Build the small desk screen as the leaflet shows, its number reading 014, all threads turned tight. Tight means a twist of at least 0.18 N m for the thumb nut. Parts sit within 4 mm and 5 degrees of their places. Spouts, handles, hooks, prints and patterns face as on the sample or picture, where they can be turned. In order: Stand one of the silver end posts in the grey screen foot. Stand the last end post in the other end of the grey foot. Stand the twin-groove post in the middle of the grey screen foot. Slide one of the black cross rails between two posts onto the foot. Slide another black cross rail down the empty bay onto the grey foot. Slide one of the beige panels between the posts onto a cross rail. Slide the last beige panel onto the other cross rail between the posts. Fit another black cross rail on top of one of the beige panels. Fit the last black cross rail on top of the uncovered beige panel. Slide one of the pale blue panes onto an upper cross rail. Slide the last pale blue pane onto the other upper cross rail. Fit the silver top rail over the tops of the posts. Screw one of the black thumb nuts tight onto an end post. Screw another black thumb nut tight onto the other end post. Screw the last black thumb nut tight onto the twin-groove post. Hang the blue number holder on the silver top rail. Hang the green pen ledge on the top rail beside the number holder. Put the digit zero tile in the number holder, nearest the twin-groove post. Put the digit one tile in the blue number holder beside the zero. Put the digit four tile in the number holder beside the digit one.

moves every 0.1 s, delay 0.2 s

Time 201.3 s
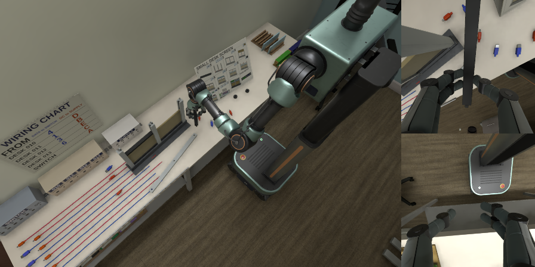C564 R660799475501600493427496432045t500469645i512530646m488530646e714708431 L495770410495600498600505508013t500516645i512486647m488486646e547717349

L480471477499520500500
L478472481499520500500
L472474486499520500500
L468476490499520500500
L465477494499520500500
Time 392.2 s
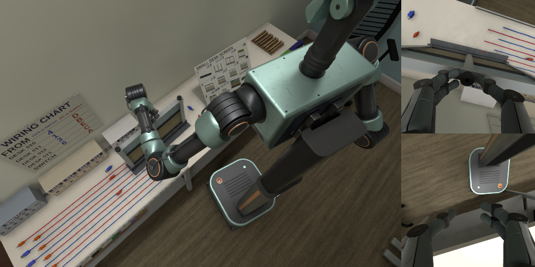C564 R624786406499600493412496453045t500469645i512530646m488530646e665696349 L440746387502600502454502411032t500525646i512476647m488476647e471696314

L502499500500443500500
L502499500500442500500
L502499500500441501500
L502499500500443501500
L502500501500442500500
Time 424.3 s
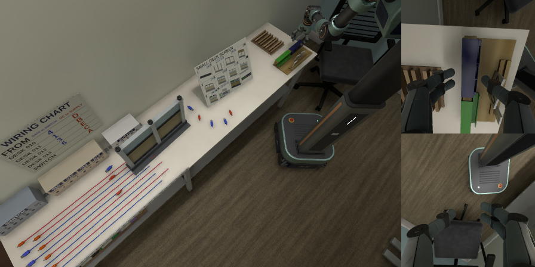C564 R799786496496600495400496504045t500469645i512530646m488530646e804696427 L678799585498600501569502428048t500533645i512468646m488468646e676714510

hold
L500499499
hold
hold
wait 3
L500503499t500497500i500503500m500503500
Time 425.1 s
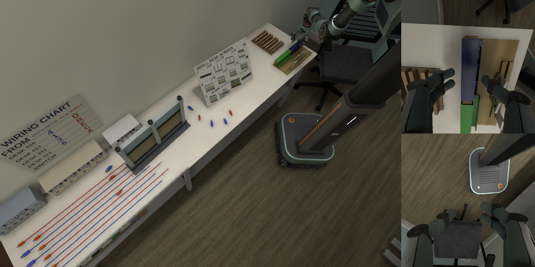C564 R799786496496600495400496504045t500469645i512530646m488530646e804696427 L678800585498600502569502428048t500533645i512468646m488468646e676714510

L500507499i500502500
L500511499i500503500
L499513499t500496500i500503500m500503500
L499510499t500490498i500507499m500507499
L500506499t500498500i500501500m500502500
L500503499t500494499i500505499m500505499
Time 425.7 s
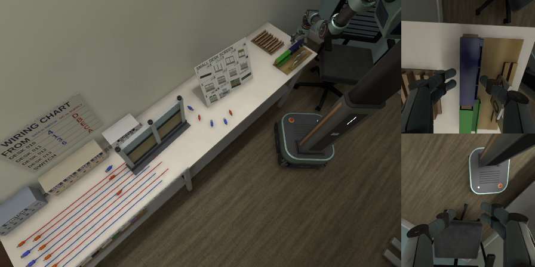C564 R799786496496600495400496504045t500469645i512530646m488530646e804696427 L678804585498600501569502428043t500530645i512470646m488471646e676714512

L500502500t500502501i500503501m500504501
hold
Li500503501m500504501
Li500505500m500505500
Li500505500m500501500
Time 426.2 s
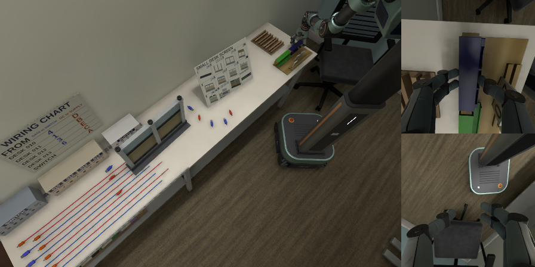C564 R799786496496600495400496504045t500469645i512530646m488530646e804696427 L678807585498600502569502428032t500526645i512476647m488477647e676713513

Li500501500m500502499
Lt500494498i500504498m500506498
Lt500488497i500509497m500510497
Lt500485495i500512496m500513496
hold
L500496499t500486496m500513496
L500491499i500512496
L500480498
L498470498
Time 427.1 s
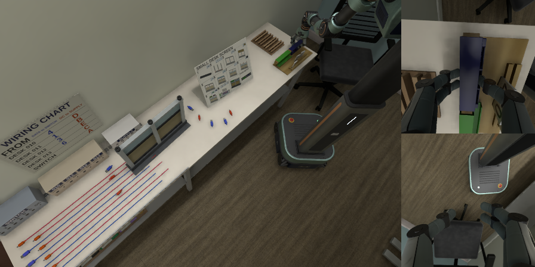C564 R798786496496600495400496504045t500469645i512530646m488530646e804696427 L678807585498600502569502428027t500524645i512480646m488480647e676713513

L492461495500502500500
L484456492500504500500
L474454488499507500500
L467457485499509500500
L463457483499509501500
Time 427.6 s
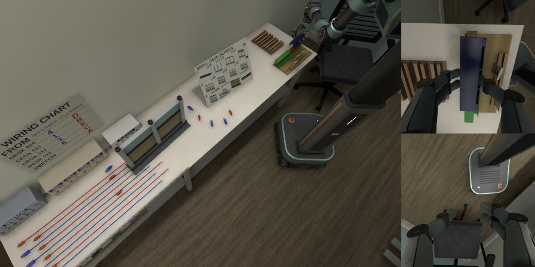C564 R799786496496600495400496504045t500469645i512530646m488530646e804696427 L674789583499600502566502425027t500524645i512480646m488480647e674716505

L464458483499509501500
L468461485498508500500
L474468488498507500500
L482479492499505500500
L491490496
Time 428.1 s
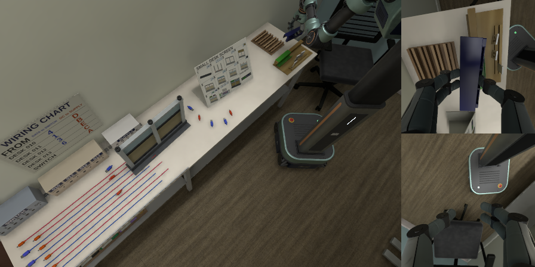C564 R798786496496600495400496504045t500469645i512530646m488530646e804696427 L656768575498600500554501416027t500524645i512480646m488480647e657716496

L497496498
hold
hold
hold
hold
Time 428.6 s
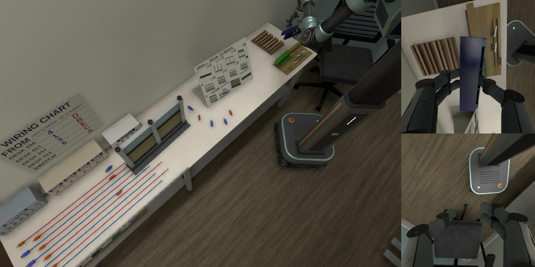C564 R798786496496600495400496504045t500469645i512530646m488530646e804696427 L653764573498600500551501414027t500524645i512480646m488480647e649714494

hold
L500500500
hold
L500499500
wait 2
B500501501
B497507508
Lt500486495i500511497 B491518522
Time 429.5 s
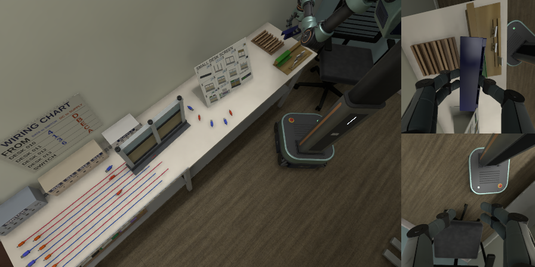C564 R798786496496600495400496504045t500469645i512530646m488530646e804696427 L652764573498600500551501414027t500524645i512480646m488480647e650714494

B484532539
B478543553
B474551563
B471555569
B471554568
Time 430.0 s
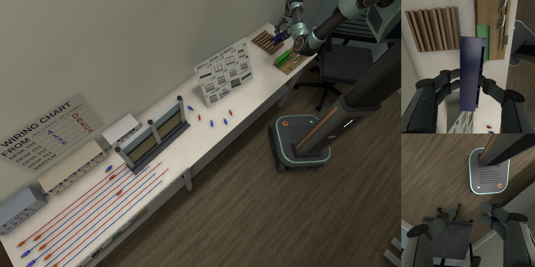C564 R780787497496600494400495492045t500469645i512530646m488530646e796696428 L626764556498600499561501421027t500524645i512480646m488480647e635714480

B472551565
B476544556
B481536546
B488524531
B495511514
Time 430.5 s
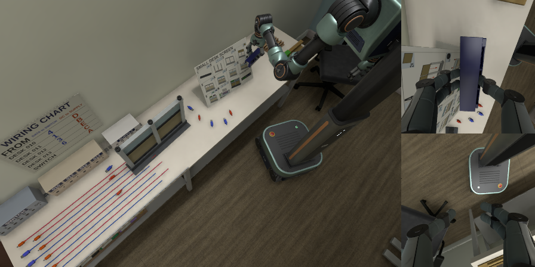C564 R745786491498600494405496469045t500469645i512530646m488530646e777696429 L581764513499600500578501437027t500524645i512480646m488480647e608714441

B499508510
B500517520
B498533536
B496547551
B494557561
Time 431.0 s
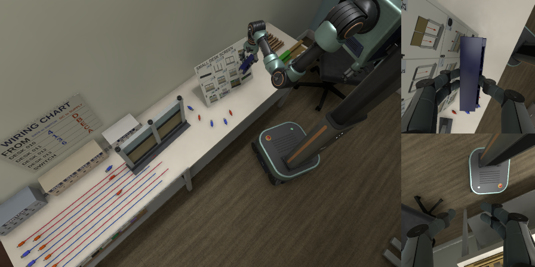C564 R735787491498600493408495462045t500469645i512530646m488530646e770696429 L571763500498600499582501443027t500524645i512480646m488480647e601714428

B493563568
B493564568
B494559565
B495551557
B496541547
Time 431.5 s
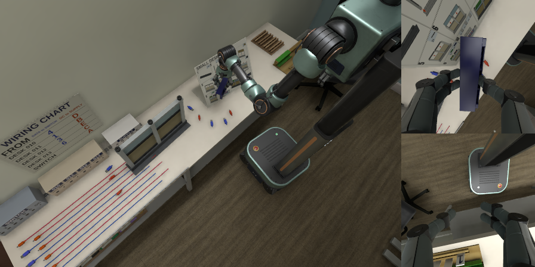C564 R697786483500600494417496444045t500469645i512530646m488530646e744696431 L533764458499600499592500461027t500524645i512480646m488480647e579714393

L503498502 B497527531
B498513516
hold
hold
hold
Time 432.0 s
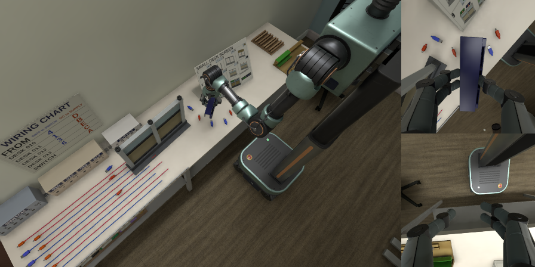C564 R673786474501600494426497432045t500469645i512530646m488530646e728696431 L516764425499600499597501475027t500524645i512480646m488480647e570714369

hold
hold
hold
hold
hold
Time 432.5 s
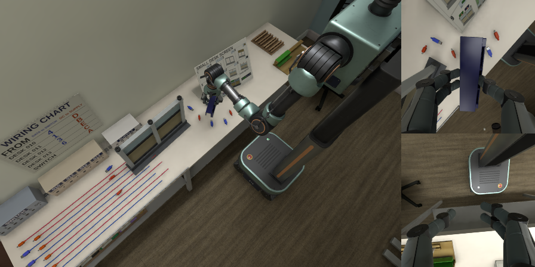C564 R675786476501600493426496432045t500469645i512530646m488530646e728696431 L517764427499600499597501475027t500524645i512480646m488480647e571714369

hold
hold
L495496496500502500500
L486493490500504500500
L474487481500507500500
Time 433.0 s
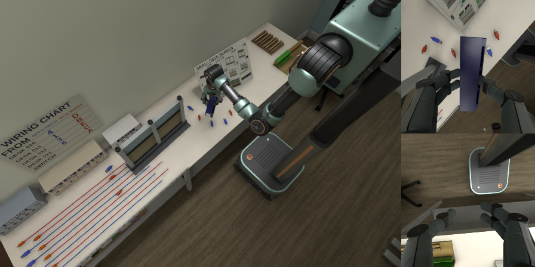C564 R675786476501600493426496432045t500469645i512530646m488530646e728696430 L517764427499600499597501475027t500524645i512480646m488480647e570714369

L465483475501509500500
L459479471501511500500
L457479469501512500500
L457478469501512500500
L458478470500512500500
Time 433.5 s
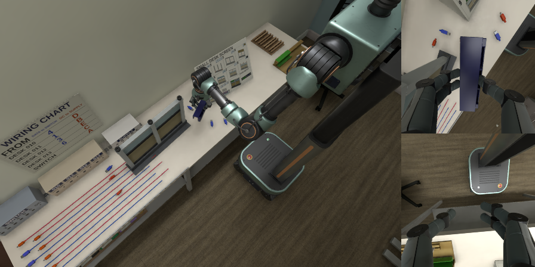C564 R674786475501600493426496432045t500469645i512530646m488530646e728696430 L503757416499600499593501463027t500524645i512480646m488480647e557705359

L457477471500512501500
L457476473500513501500
L457475481501512501500
L459475490501511501500
L467482501500509500500
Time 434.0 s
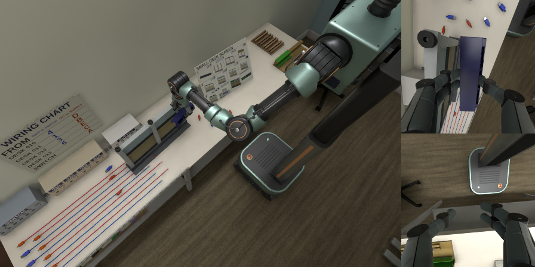C564 R674786475501600493426496432045t500469645i512530646m488530646e728696430 L477744399498600501581502441027t500524645i512480646m488480647e542690350

L475489508499506500500
L486498510499503501500
L494502507
L498503503
L500501501
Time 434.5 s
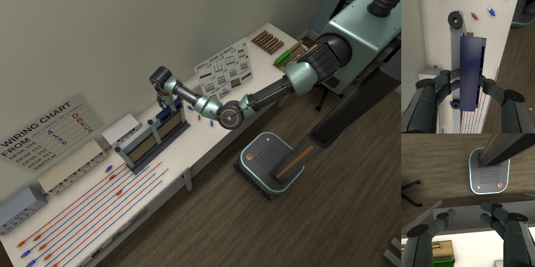C564 R674786476501600493426496432045t500469645i512530646m488530646e728696430 L463739401499600501573502432027t500524645i512480646m488480647e534687362

hold
L501499501
hold
hold
hold
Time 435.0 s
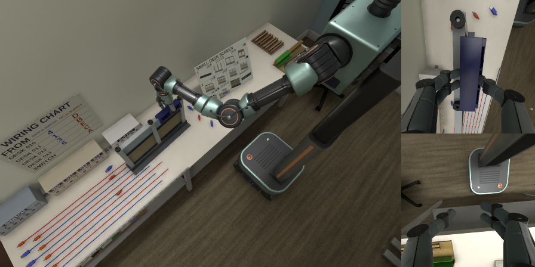C564 R674786475501600493426496432045t500469645i512530646m488530646e728696430 L462740401498600501573502432027t500524645i512480646m488480647e534687364

L502498499
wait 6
L502498500
hold
hold
hold
L498499503
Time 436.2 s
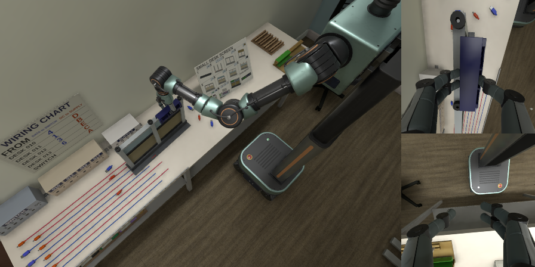C564 R674786475501600493426496432045t500469645i512530646m488530646e728696430 L462740401498600501573502432027t500524645i512480646m488480647e534687364

L495500506500501500500
L493501508
L493501508
L495503507
L498504504
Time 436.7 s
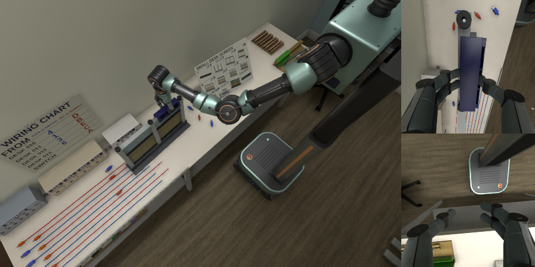C564 R674786475501600493426496432045t500469645i512530646m488530646e728696430 L460740403498600501573502431027t500524645i512480646m488480647e532687368

L499503502
L499501501
L500502501
L501503501
L502504501
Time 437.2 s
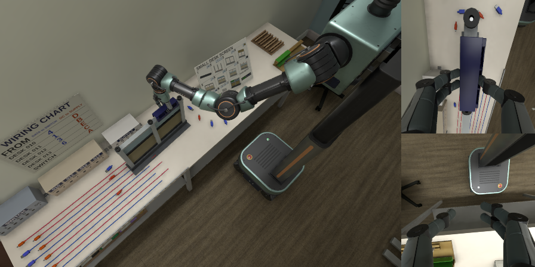C564 R674786475501600493426496432045t500469645i512530646m488530646e728696430 L457743406498600501573502431027t500524645i512480646m488480647e531686373

L502504500
hold
hold
Li500510497m500513495
hold
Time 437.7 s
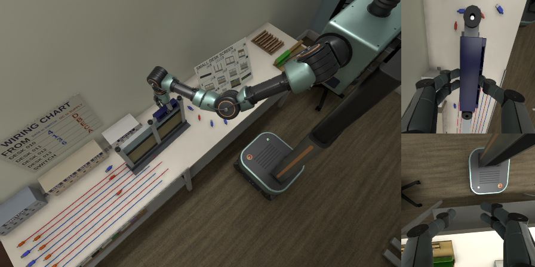C564 R674786475501600493426496432045t500469645i512530646m488530646e728696430 L458745406498600501573502431027t500524645i512480646m488480647e532687373

hold
L501500500
L501502499501500499500
L501505499
L501507499
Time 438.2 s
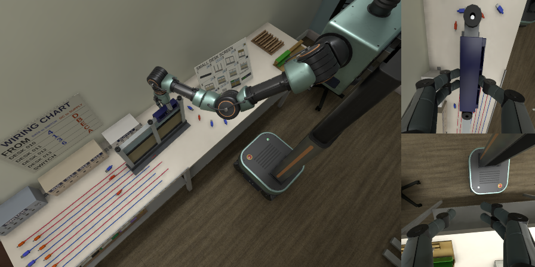C564 R674786475501600493426496432045t500469645i512530646m488530646e728696430 L457745406498600501573502431027t500524645i512480646m488480646e532687374

L502509500
L502508500
L502505500
hold
hold
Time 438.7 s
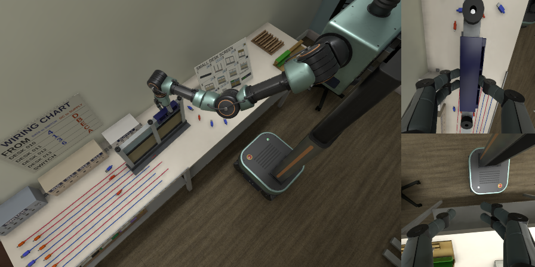C564 R674786475501600493426496432045t500469645i512530646m488530646e728696430 L457750406499600502573502431027t500524645i512480646m488480646e532687375

hold
L501499499
R500500503500501500500t500498500i500502500m500502500 Lt500493498i500505499m500507498
R499500508500504500500 L502498500t500501500i500501500m500501500
R497501516501509500500 L502497500t500501500i500499500m500499500
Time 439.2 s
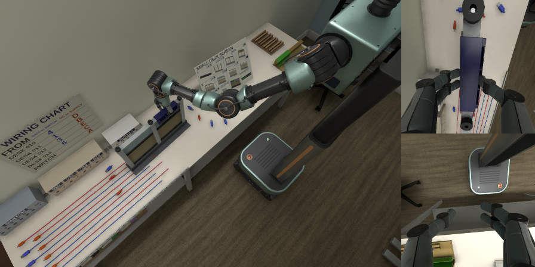C564 R674786475501600493426496433045t500469645i512530646m488530646e728696430 L457750406499600502573502431027t500524645i512480646m488480646e532687375

R494502525501514499500 Lt500502500i500497500m500497500
R492503533501517499500 Lt500503500i500496500m500496500
R491503537501519500500 Lt500506500i500492500m500492500
R491504537501520500500 L501494500t500504500
R491503537501520499500 L502488500t500502500
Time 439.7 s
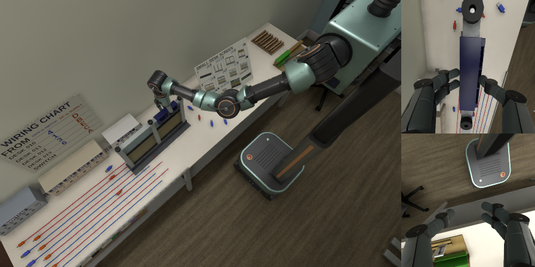C564 R671787487500600495413498450048t500467645i512532646m488532646e727701440 L458750406499600502573502431035t500528645i512476647m488476647e532687375

R491503537501520499500 L507482499
R491503536501520500500 L516478498
R490503537501520500500 L529480495
R491503536501520500500 L543490493
R491503537502520500500 L553502490
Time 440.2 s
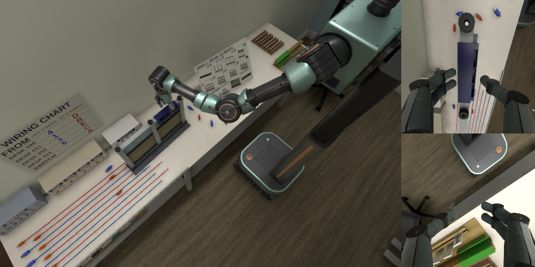C564 R665790507500600496401499485048t500467645i512532646m488532646e722707457 L461743406499600502573502431044t500531645i512470647m488470647e533688370

R491503536502520500500 L554512490
R490503538501520500500 L555518489
R490503537501519500500 L553520490501501499500
R490503538501520500500 L553522490500503498500
R490503537501520500500 L553522491500505498500
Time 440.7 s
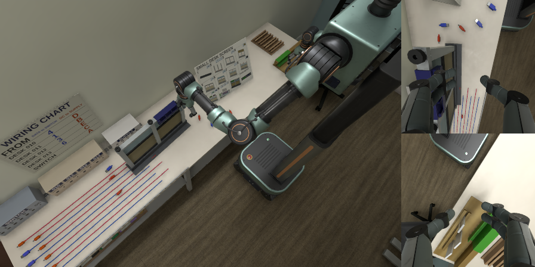C564 R660791525499600498402500518048t500467645i512532646m488532646e714711471 L485746401498600502573502431044t500531645i512470647m488470647e544689345

R490503538501520500500 L554522490500506498500
R491503537501520500500 L554522490500507498500
R491503535502520500500 L552521490501508499500
R491504535502519501500 L553522490501508499500
R492507530501516501500 L554522490501508498500
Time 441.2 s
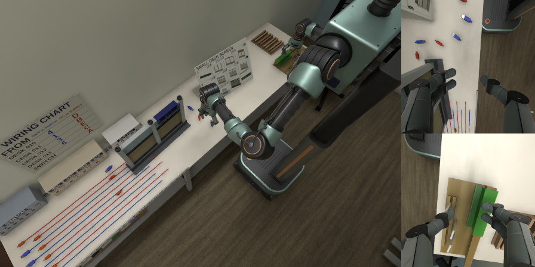C564 R654794546499600499416499555048t500467645i512532646m488532646e702712485 L516759397501600501565500424044t500531645i512470647m488470647e555686330

R495512521501511500500 L552521491501508498500
R497515512501507500500 L553522491501508499500
R499513504 L554522490500508499500
R501508500 L554521490499507498500
L555521490499507498500
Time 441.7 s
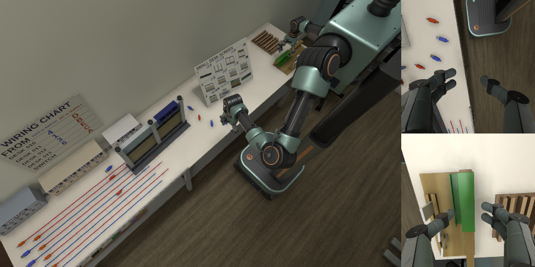C564 R650799558498600501431498572048t500467645i512532646m488532646e690711495 L543771392503600503553501415044t500531645i512470647m488470647e573690322

L553520491499507498500
L553521491498506498500
L550519492498505499500
L543516494499505499500
L532511496499504499500
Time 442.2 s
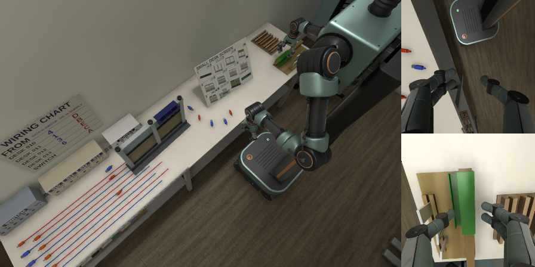C564 R650801558498600502431498572048t500467645i512532646m488532646e689711495 L571782388507600500543497410044t500531645i512470647m488470647e606697325

L517505497
L506501498500501500500
R499499499
hold
hold
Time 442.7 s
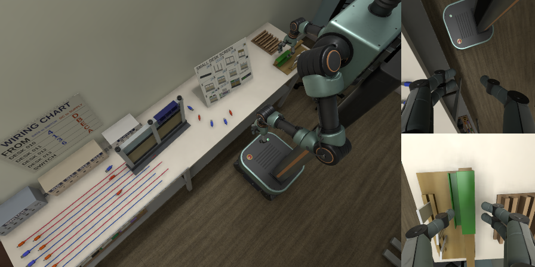C564 R650801558498600502431498572048t500467645i512532646m488532646e689711495 L583786386507600498538496408044t500531645i512470647m488470647e625695331

hold
hold
L500500499
L499501499
hold
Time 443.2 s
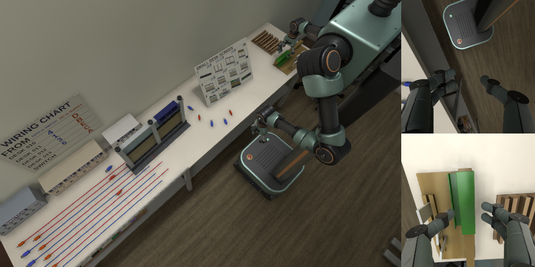C564 R650801558498600502431498572048t500467645i512532646m488532646e688711495 L583786387507600499538496408044t500531645i512470647m488470647e624695331

hold
hold
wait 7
R500502499t500501500i500499500m500499500
R500506499t500506499i500496500m500496500
R499510499t500501500i500499500m500499500
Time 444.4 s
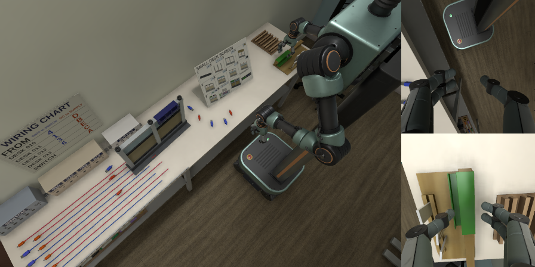C564 R650801558498600502431498572048t500467645i512532646m488532646e688711495 L582786386507600499538496408044t500531645i512470647m488470647e624696331

R499512499t500507499i500495499m500495499
R500510499t500499500i500500501m500500501
R501506499t500504500i500497500m500497500
R500502499t500502501
R500501499t500503501i500495500m500495500
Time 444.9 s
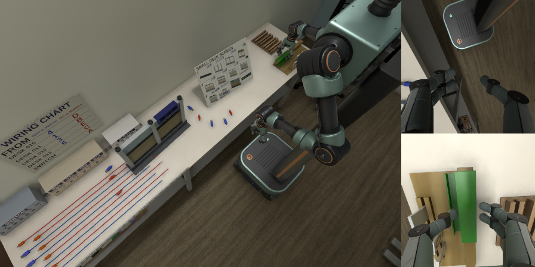C564 R650806558498600501431498572040t500471645i512529646m488529646e685710496 L582786386507600499538496408044t500531645i512470647m488470647e624696331

Rt500504500
Rt500505500i500496500m500496500
R500499500t500505500i500495500m500495500
Rt500499500i500495500m500495500
Rt500501500i500499500m500499500
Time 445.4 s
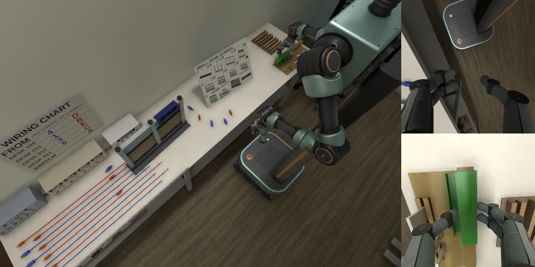C564 R650807558498600501431498572032t500476645i512524646m488524646e685710496 L582786386507600499538496408044t500531645i512470647m488470647e624696331

Rt500508498i500497499m500497499
Rt500515496i500493498m500493498
Rt500518494i500490497m500490497
Rt500516494
R500496500t500516494i500488496m500488496
R499491500
R499480500
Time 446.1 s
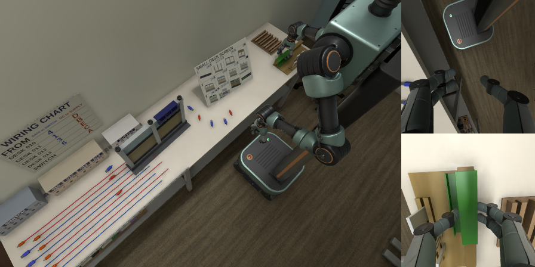C564 R650807558498600501431498572027t500478645i512522647m488522647e685710496 L582786386507600499538496408044t500531645i512470647m488470647e624696331

R498471497
R495464489
R491462479
R486465466
R481468457
